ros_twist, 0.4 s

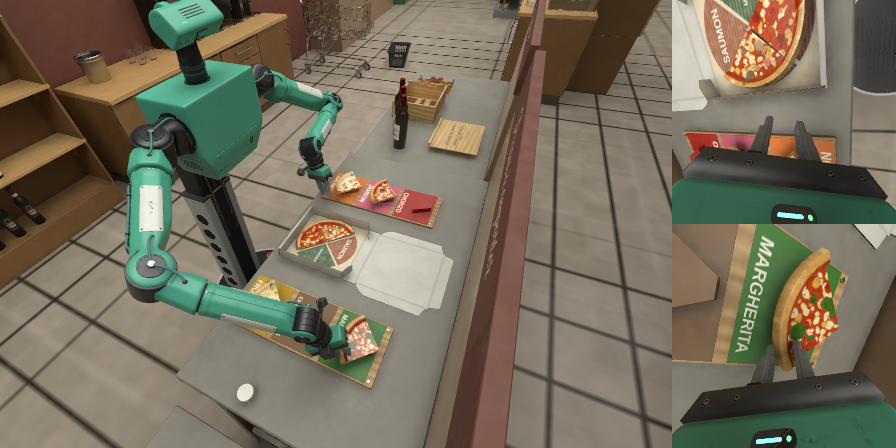R 718 -398 51, 36 21 -91, 79 45 41, 26. L 380 173 104, 32 -12 -94, -88 32 -34, 32. Base. Camera 916 -741 984, -34 62 -71, 90 43 -5

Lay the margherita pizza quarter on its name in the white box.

right_twist: {linear: {x: 0.000, y: 0.001, z: 0.002}, angular: {x: 0.00, y: 0.00, z: 0.00}}
right_gripper: {position: 0.020}
left_twist: {linear: {x: -0.011, y: 0.297, z: 0.004}, angular: {x: -0.01, y: -0.13, z: 0.48}}
left_gripper: {position: 0.037}
cmd_vel: {linear: {x: 0.000, y: 0.000}, angular: {z: 0.000}}
